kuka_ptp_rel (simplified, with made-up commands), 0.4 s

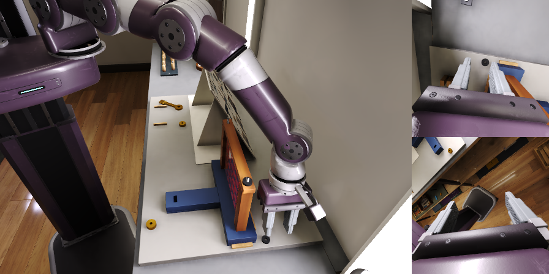R joints 12 -3 30 131 57 31 75, 320 -145 319, 16 40 -90, 67 -72 -21, 94. L joints 30 87 -3 49 12 41 118, 568 440 82, 16 -7 -98, -40 -92 0, 38. Torso joints 871. Base. Camera 749 143 602, -66 39 -64, 51 86 1

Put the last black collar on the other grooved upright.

L: PTP_REL {A1 -0.22, A2 1.80, A3 0.60, A4 -0.80, A5 0.38, A6 -1.59, A7 -0.30}
